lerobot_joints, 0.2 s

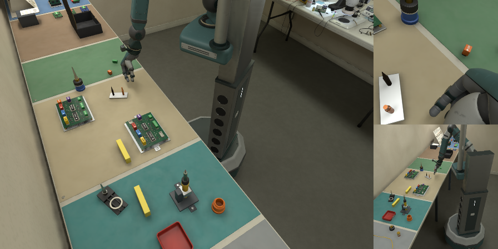R joints -48 41 126 -5 67, 327 357 63, -39 39 -83, 87 -13 -47, 15, tips 15 26 125, 15 67 126, 6 44 74. Torso joints 756. Base. Camera -426 1075 849, 33 -57 -75, -86 -51 1
{"j1.pos": -48.5, "j2.pos": 40.9, "j3.pos": 125.5, "j4.pos": -4.8, "j5.pos": 67.2, "grip.pos": 15, "thumb_x.pos": 15.2, "thumb_y.pos": 26.0, "thumb_z.pos": 124.7, "index_x.pos": 15.4, "index_y.pos": 67.2, "index_z.pos": 125.7, "middle_x.pos": 5.9, "middle_y.pos": 43.9, "middle_z.pos": 74.0, "t1.pos": 756.2, "forward.pos": 0.0, "left.pos": 0.0, "turn_left.pos": 0.0}

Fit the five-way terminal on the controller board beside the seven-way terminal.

{"j1.pos": -40.5, "j2.pos": 41.8, "j3.pos": 122.0, "j4.pos": 2.1, "j5.pos": 71.8, "grip.pos": 15, "thumb_x.pos": 15.3, "thumb_y.pos": 25.8, "thumb_z.pos": 124.7, "index_x.pos": 15.8, "index_y.pos": 67.7, "index_z.pos": 125.8, "middle_x.pos": 5.8, "middle_y.pos": 44.0, "middle_z.pos": 74.0, "t1.pos": 756.2, "forward.pos": 0.0, "left.pos": 0.0, "turn_left.pos": 0.0}
